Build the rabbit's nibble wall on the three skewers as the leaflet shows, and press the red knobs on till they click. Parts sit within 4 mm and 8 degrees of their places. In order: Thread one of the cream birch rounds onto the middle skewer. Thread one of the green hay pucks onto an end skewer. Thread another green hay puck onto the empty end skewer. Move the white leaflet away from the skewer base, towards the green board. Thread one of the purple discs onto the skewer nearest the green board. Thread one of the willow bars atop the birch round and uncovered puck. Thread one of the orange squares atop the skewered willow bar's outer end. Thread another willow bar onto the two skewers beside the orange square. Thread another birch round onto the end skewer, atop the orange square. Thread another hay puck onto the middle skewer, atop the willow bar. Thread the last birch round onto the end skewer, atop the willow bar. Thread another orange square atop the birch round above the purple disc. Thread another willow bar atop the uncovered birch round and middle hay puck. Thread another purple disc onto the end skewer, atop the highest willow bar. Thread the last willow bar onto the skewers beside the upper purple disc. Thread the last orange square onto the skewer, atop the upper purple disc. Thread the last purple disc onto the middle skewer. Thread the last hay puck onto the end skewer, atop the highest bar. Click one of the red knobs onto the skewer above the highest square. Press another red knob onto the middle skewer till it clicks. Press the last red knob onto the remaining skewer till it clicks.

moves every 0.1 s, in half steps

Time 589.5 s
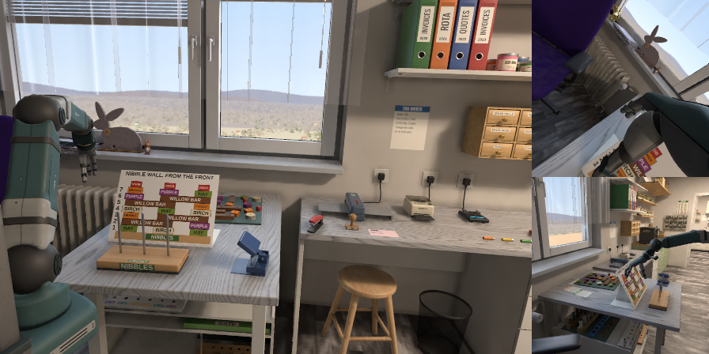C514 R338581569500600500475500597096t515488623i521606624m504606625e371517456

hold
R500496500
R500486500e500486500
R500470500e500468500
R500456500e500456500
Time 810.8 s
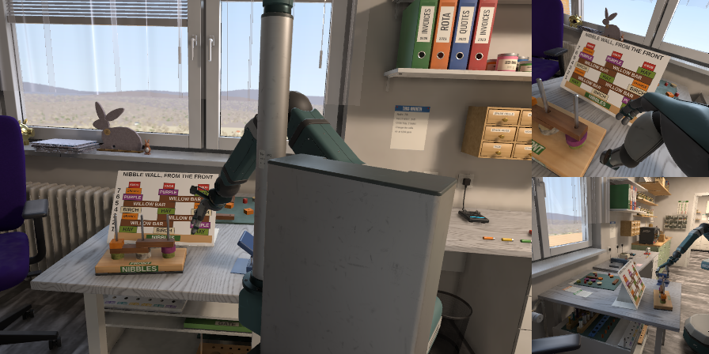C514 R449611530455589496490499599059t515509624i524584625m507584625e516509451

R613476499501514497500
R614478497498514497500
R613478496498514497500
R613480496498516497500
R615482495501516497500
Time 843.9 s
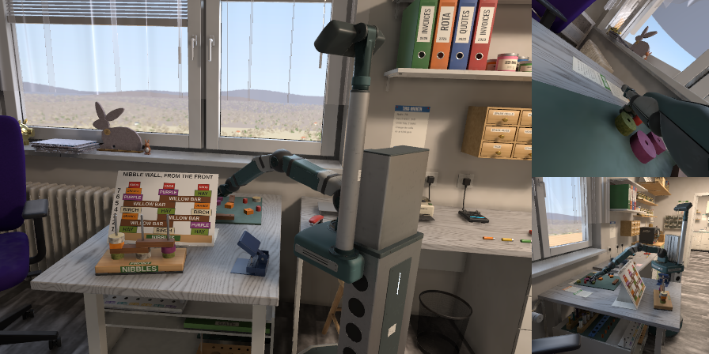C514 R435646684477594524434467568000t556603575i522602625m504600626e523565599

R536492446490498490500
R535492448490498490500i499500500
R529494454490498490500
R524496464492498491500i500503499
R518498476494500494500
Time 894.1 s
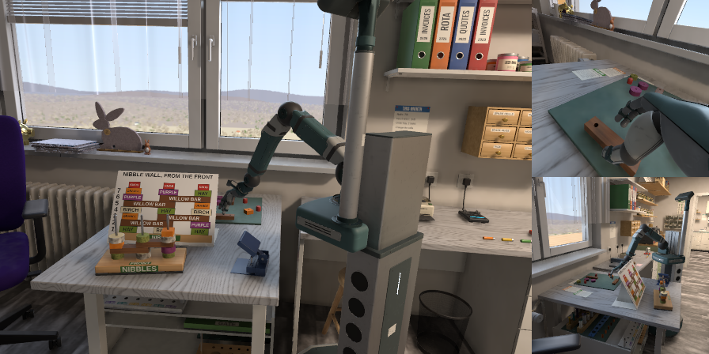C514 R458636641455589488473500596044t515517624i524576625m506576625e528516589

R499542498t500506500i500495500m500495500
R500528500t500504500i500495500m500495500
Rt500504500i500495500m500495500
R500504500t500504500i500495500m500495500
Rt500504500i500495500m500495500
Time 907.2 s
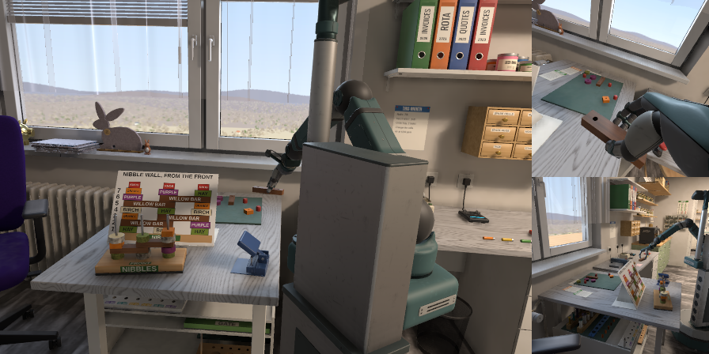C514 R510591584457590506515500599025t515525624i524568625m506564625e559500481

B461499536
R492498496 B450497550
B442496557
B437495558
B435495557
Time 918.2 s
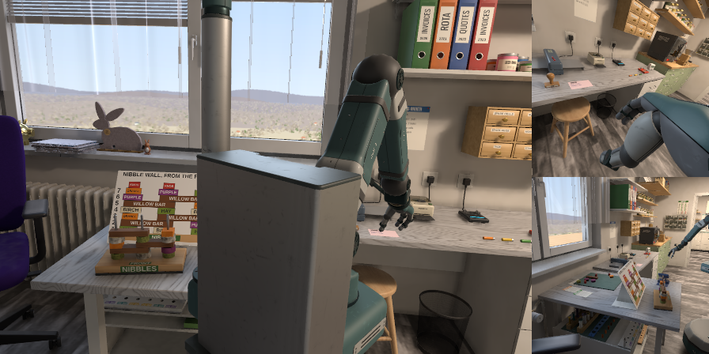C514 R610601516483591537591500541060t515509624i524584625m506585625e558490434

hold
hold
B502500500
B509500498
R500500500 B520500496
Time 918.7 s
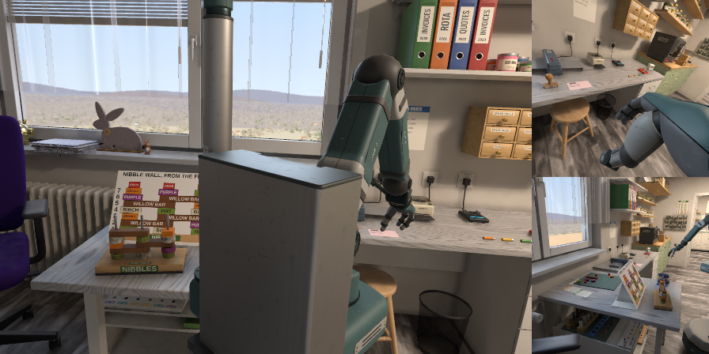C514 R613601517484591537591500541060t515509624i524584625m506585625e559490435

B531500495
B541500494
B549500491
B556499489
B563499488
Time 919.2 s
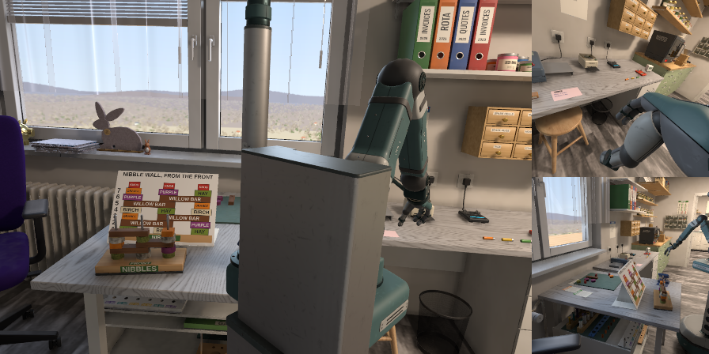C514 R634601530485591537593500538060t515509624i524584625m506585625e576490449

B567499489
B570499489
B571499487
B571499487
B569499487
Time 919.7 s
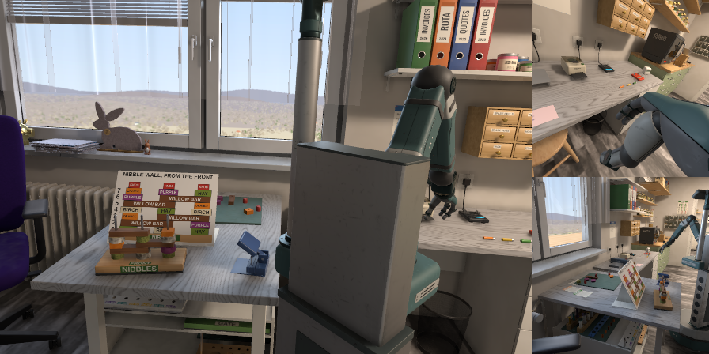C514 R667601550486592538594500534060t515509624i524584625m506585625e605490471

B565499488
B559500490
B552500491
B545500491
B535500492
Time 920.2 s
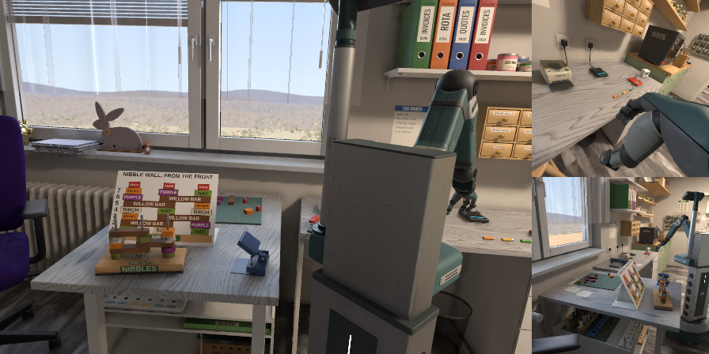C514 R693602564487592538595500530060t515509624i524584625m506585625e630490488

B525500495
B514500497
hold
hold
hold
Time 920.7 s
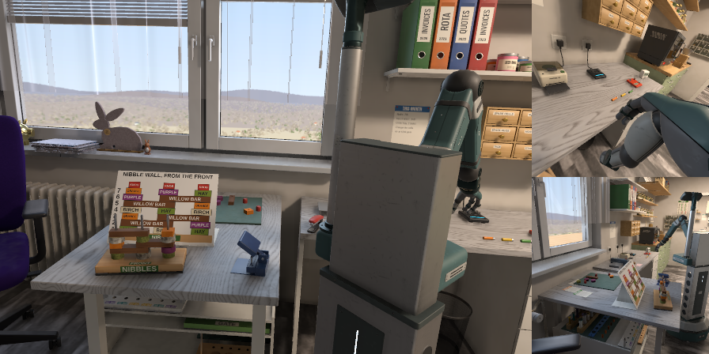C514 R698601566488591539595500530060t515509624i524584625m506585625e636490492

hold
hold
hold
hold
B501500503
B503500509
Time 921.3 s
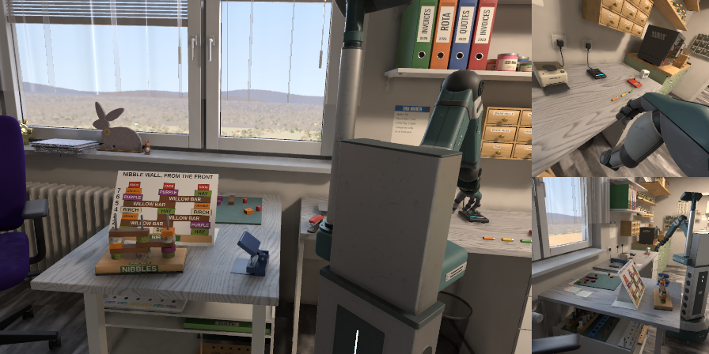C514 R697601567488591538595500530060t515509624i524584625m506585625e636490492

B505500516
B507500524
R498500501 B510500531
B512500537
B514501543
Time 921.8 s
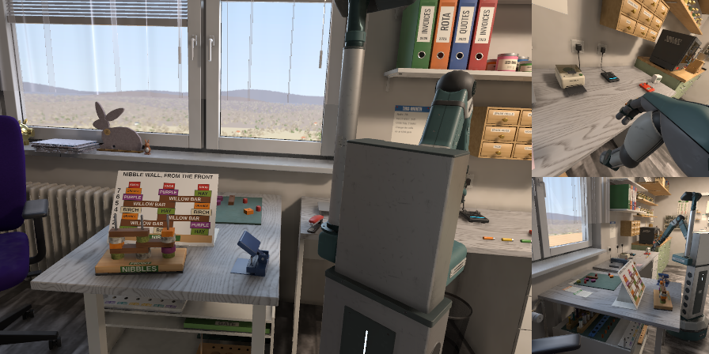C514 R689601580484591537592500540060t515509624i524584625m506585625e635490498

R500500500500500500500 B515501550
B517501556
B519501560
R498500501 B521501566
B523501570
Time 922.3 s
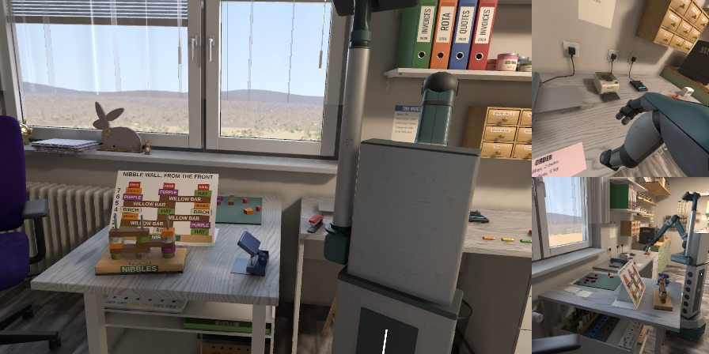C514 R665601604476591533581500558060t515509624i524584625m506585625e631490512

B524502574
B525502579
B526502582
B527502583
B527502585
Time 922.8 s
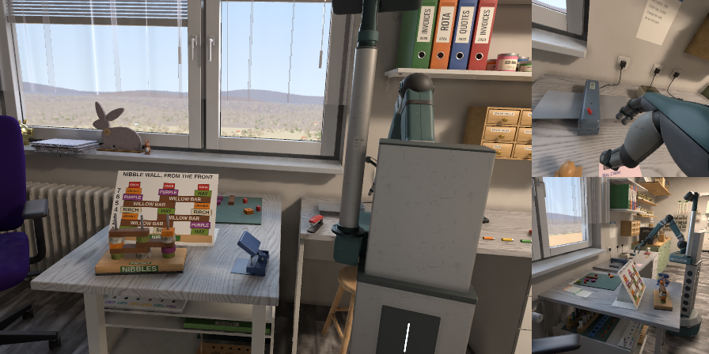C514 R628601628468591524561500579060t515509624i524584625m506585625e621490530

B527502587
B528503589
B529503589
R498500501 B529503588
B527503585
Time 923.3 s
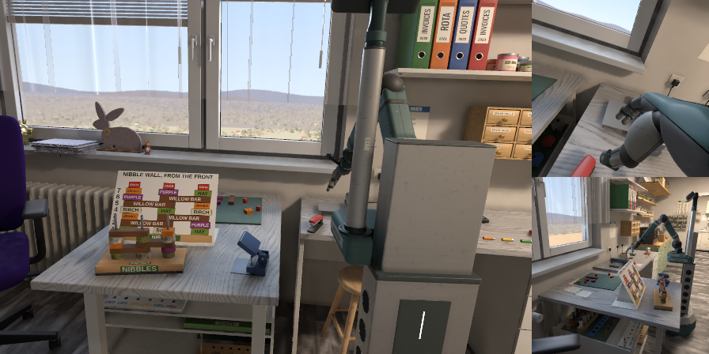C514 R579602641462591513533500595060t515509624i524584625m506585625e605490545

B527503586
B527503583
B526502580
B525502577
B524502575
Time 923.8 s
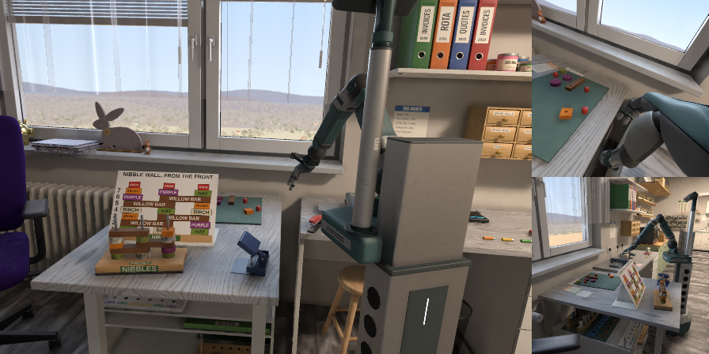C514 R533601638459591501503500600060t515509624i524584625m506585625e586490555

B523502572
R500500500 B521502566
B519502561
B517502556
R500500500 B516502551
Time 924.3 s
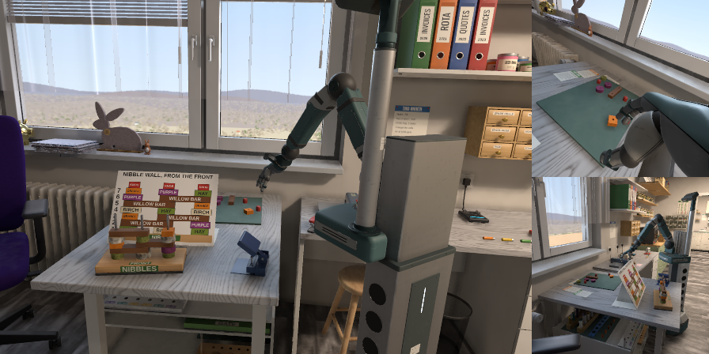C514 R500601627460591492481500598060t515509624i524584625m506585625e569490558

B514501545
R501500502 B512501538
B510501532
B508501526
B506501519
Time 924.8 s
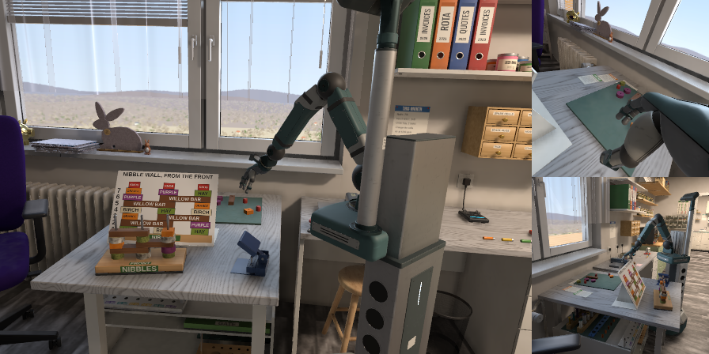C514 R484602619462591487469500595060t515509624i524584625m506585625e560490558

B503501512
R503498501
hold
hold
hold
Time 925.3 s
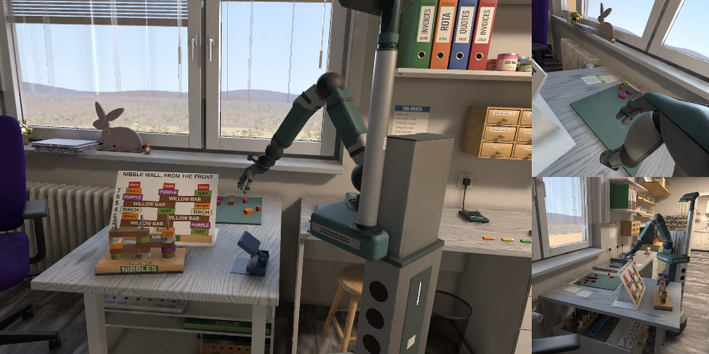C514 R482601618462591487468500595060t515509624i524584625m506585625e559490558

hold
R500500500
hold
hold
R491496516500502500500
R481496532499504503500
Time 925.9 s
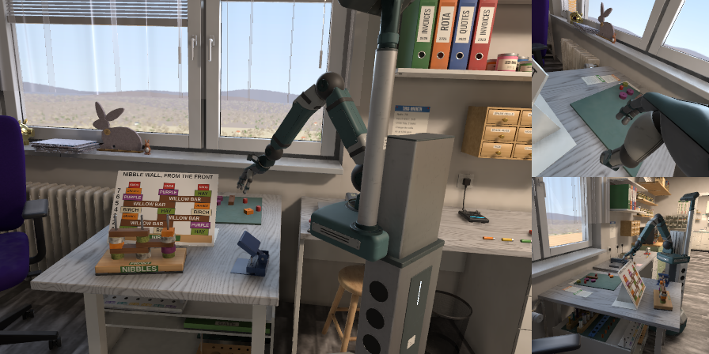C514 R482601619462591487468500595060t515509624i524584625m506585625e558490558

R468510556499506503500
R461526570499508503500
R456536578498508504500
R457540580499510506500
R460542580499508506500
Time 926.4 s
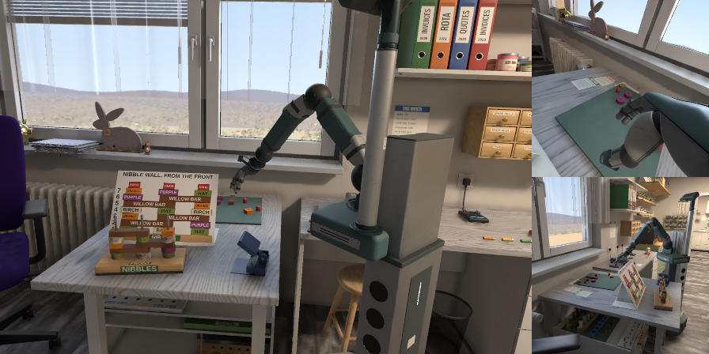C514 R471607636458590488475501597060t515509624i524584625m506585625e549501569

R460544580501508504500
R460544580502508506500
R462546579502508506500
R463548578501508504500
R466550578499508506500
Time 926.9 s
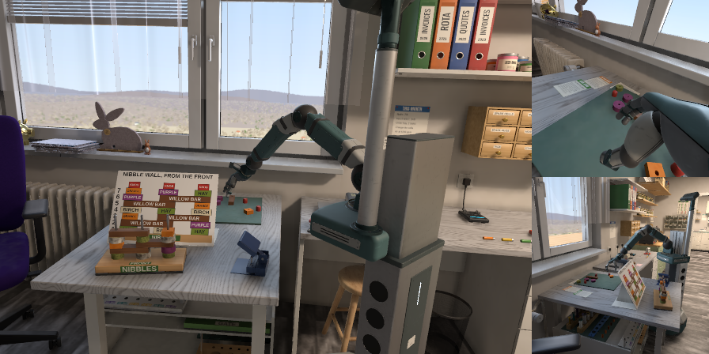C514 R460619656455589491481501598060t515509624i524584625m506585625e541520582

R466552578502508506500
R468552575502508506500
R474546561501506504500
R481536547501504504500
R490526531
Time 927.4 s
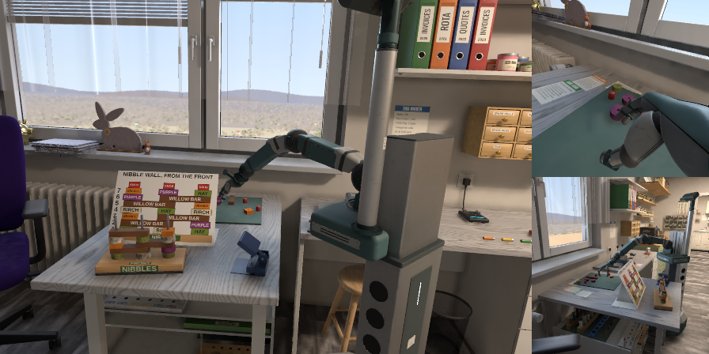C514 R453630672451587493486501599060t515509624i524584625m506585625e536544590

R497518517501502502500
R498510508
hold
hold
hold
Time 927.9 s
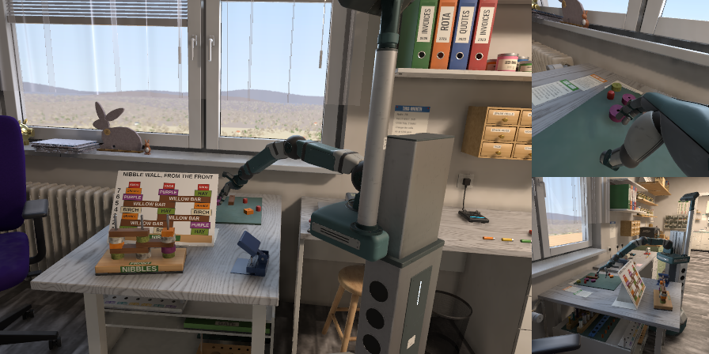C514 R452633675451587494487500599060t515509624i524584625m506585625e536549591

hold
B504500498
B517500491
B532499480
R498506504 B542498467
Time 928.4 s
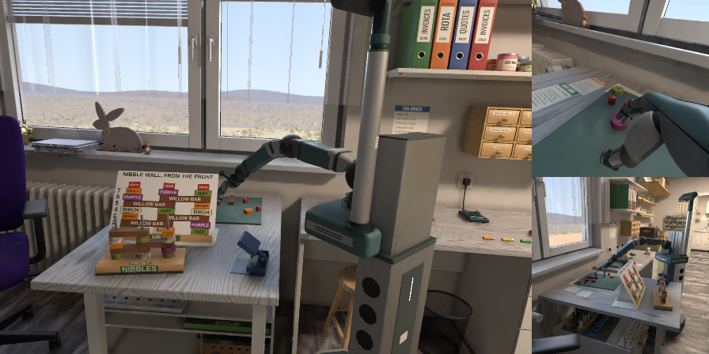C514 R448633683451587494488500599060t515509624i524584625m506585625e532549596

R502506506 B542498465
B532498472
B516498481
R502496496
hold
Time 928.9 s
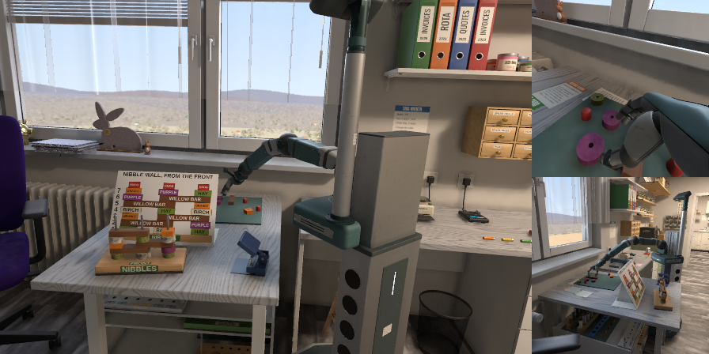C514 R452633701450587497495500600060t515509624i524584625m506585625e530549611

hold
hold
hold
hold
hold
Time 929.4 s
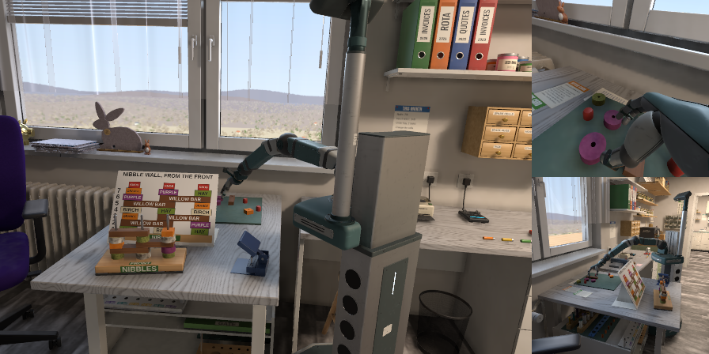C514 R452633700450587497494500600060t515509624i524584625m506585625e530549610

hold
hold
R500478500 B500500500
R500452500
R500420500
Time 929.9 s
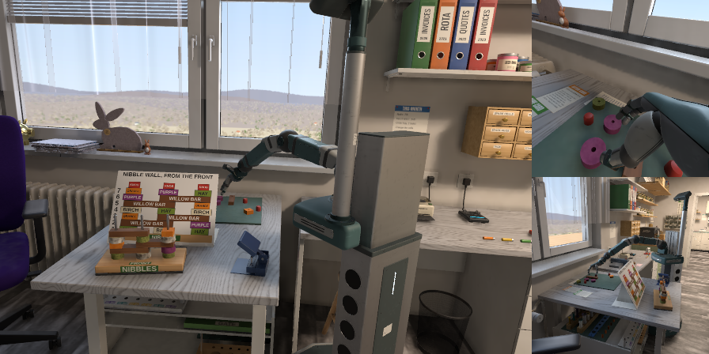C514 R451629700450587497494500600060t515509624i524584625m506585625e530546610

R502402499
R500392500
R500394500499498498500
R496416498500492490500
R493444497502484484500
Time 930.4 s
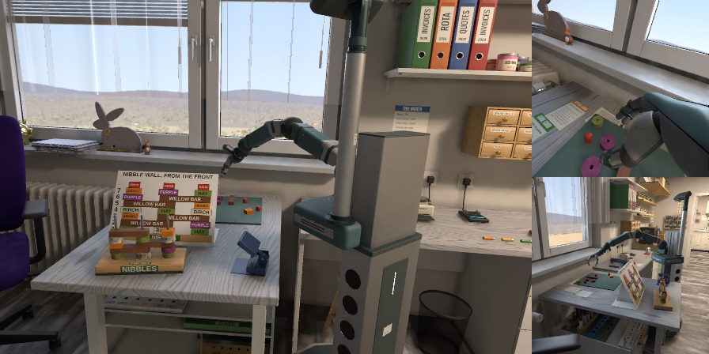C514 R451603700454589496491500600060t515509624i524584625m506585625e532531607

R488476496503478479500
R488500496503476476500
R488512496505474475500
R488516496506472477500
R488518496507472478500
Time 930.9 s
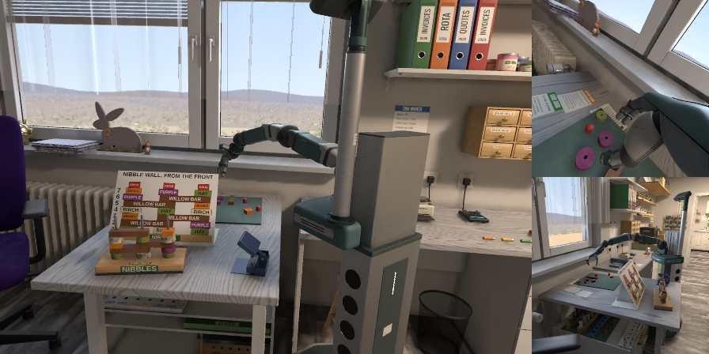C514 R449603699475596491468500595060t515509624i524584625m506585625e529540608

R489520495508470480500
R489520495510470479500
R489522495511470481500
R492522491510472483500
R496514493506484491500
